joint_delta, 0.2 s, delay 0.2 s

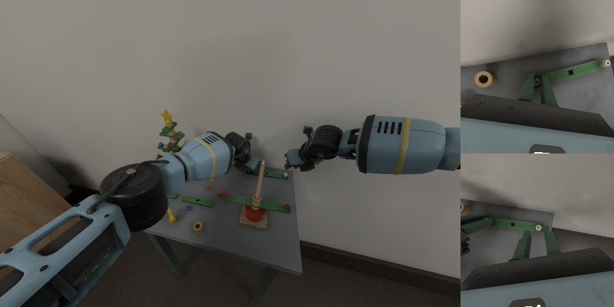R joints 134 41 -120 93 -104 49 53, 651 -243 886, 49 7 -87, 13 -99 0, 26. L joints 109 -9 -94 36 -98 52 9, 702 -86 826, 38 -31 -87, -61 -79 1, 14. Torso joints 383. Base. Head 0 38. Camera 209 0 1298, 79 0 -62, 0 -100 0

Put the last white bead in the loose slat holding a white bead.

R500500500499501500499500 L499498500497500499498512 B500500500
